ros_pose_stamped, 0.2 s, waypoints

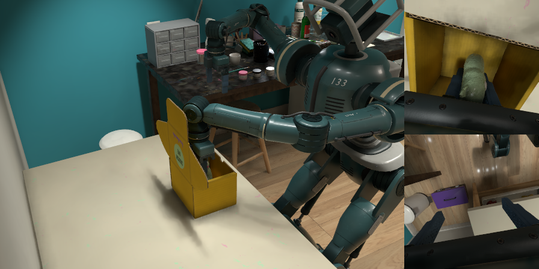R 296 -378 169, 0 0 -100, 0 100 0, 110. L 558 0 83, 0 2 -100, 0 100 2, 30. Base. Camera 980 909 794, -37 -78 -50, -89 45 -3
right_pose: {position: {x: 0.2963, y: -0.3781, z: 0.1695}, orientation: {x: -0.001, y: 1.000, z: 0.000, w: 0.000}}
right_gripper: {position: 0.1100}
left_pose: {position: {x: 0.5580, y: -0.0002, z: 0.0835}, orientation: {x: 0.000, y: -1.000, z: -0.009, w: 0.001}}
left_gripper: {position: 0.0300}
base: {forward: 0.0000, left: 0.0000, turn_left: 0.000}

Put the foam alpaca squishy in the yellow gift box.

right_pose: {position: {x: 0.2964, y: -0.3781, z: 0.1696}, orientation: {x: -0.001, y: 1.000, z: 0.000, w: 0.000}}
left_pose: {position: {x: 0.5580, y: -0.0002, z: 0.0455}, orientation: {x: -0.005, y: -1.000, z: -0.008, w: 0.003}}
left_gripper: {position: 0.0540}
base: {forward: 0.0002, left: -0.0003, turn_left: 0.000}
